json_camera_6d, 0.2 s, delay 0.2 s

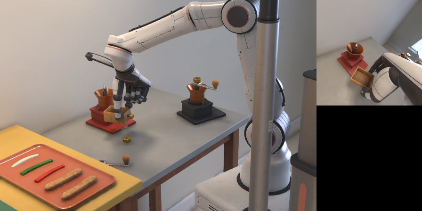R -125 22 1867, -14 93 33, 39 -26 88, 32, tips 21 30 176, 21 103 178, 9 64 89, -14 61 79, -31 60 72. Camera 866, -3 -92 -40
{"arm": {"position": [-0.125, 0.022, 1.867], "rotation": [-0.909, -0.257, 0.329, 0.392, -0.255, 0.884], "gripper": 0.032, "thumb": [0.021, 0.030, 0.176], "index": [0.021, 0.103, 0.178], "middle": [0.009, 0.064, 0.089], "ring": [-0.014, 0.061, 0.079], "little": [-0.031, 0.060, 0.072]}}

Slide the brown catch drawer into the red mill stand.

{"arm": {"position": [-0.114, 0.032, 1.906], "rotation": [-0.754, -0.370, 0.543, 0.627, -0.161, 0.762], "gripper": 0.016, "thumb": [0.022, 0.050, 0.173], "index": [0.024, 0.083, 0.174], "middle": [0.009, 0.064, 0.089], "ring": [-0.015, 0.062, 0.079], "little": [-0.031, 0.060, 0.072]}}
